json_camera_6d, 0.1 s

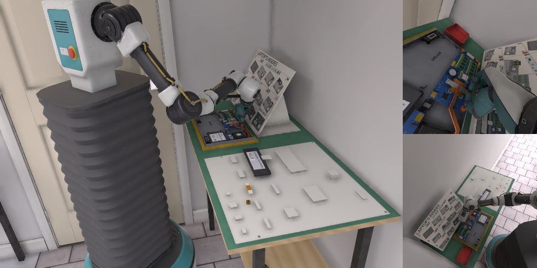R 174 -56 1437, 7 87 49, -15 -48 87, 1, tips 18 34 106, 19 57 108, 6 43 67, -10 40 60, -21 40 54. Base. Camera 642, -7 -89 -46
{"arm": {"position": [0.174, -0.056, 1.437], "rotation": [-0.987, 0.134, -0.091, -0.145, -0.478, 0.866], "gripper": 0.001, "thumb": [0.018, 0.034, 0.106], "index": [0.019, 0.057, 0.108], "middle": [0.006, 0.043, 0.067], "ring": [-0.010, 0.040, 0.060], "little": [-0.021, 0.040, 0.054]}, "base": [0.000, 0.000, 0.000]}

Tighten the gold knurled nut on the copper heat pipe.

{"arm": {"position": [0.174, -0.055, 1.437], "rotation": [-0.994, 0.105, -0.038, -0.085, -0.486, 0.870], "gripper": 0.000, "thumb": [0.020, 0.049, 0.098], "index": [0.022, 0.042, 0.099], "middle": [0.006, 0.043, 0.064], "ring": [-0.010, 0.041, 0.058], "little": [-0.021, 0.040, 0.052]}, "base": [0.000, 0.000, 0.000]}
